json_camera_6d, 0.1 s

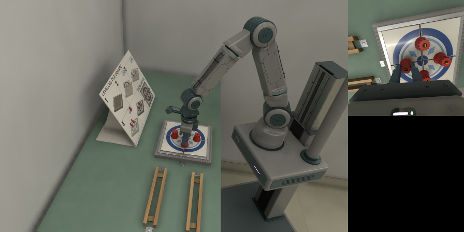R 50 107 1241, -8 78 62, 20 -60 77, 26. Base. Camera 915, 7 -78 -62
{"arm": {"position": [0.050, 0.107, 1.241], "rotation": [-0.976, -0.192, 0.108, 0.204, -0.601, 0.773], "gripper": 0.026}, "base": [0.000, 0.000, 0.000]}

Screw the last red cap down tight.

{"arm": {"position": [0.050, 0.108, 1.241], "rotation": [-0.763, -0.449, 0.466, 0.642, -0.436, 0.631], "gripper": 0.020}, "base": [0.000, 0.000, 0.000]}
